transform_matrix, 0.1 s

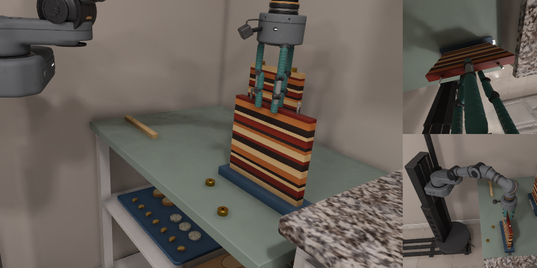R 670 -178 237, -1 0 -100, 78 -63 -1, 44. Base. Camera 312 -924 442, 24 91 -34, 97 -23 5
matrix: 0.626 0.779 -0.010 0.670 0.779 -0.626 0.002 -0.178 -0.005 -0.009 -1.000 0.237; gripper: 0.044
base: 0.000 0.000 0.000

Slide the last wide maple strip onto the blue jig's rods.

matrix: 0.626 0.780 -0.011 0.670 0.780 -0.626 0.001 -0.178 -0.006 -0.009 -1.000 0.249
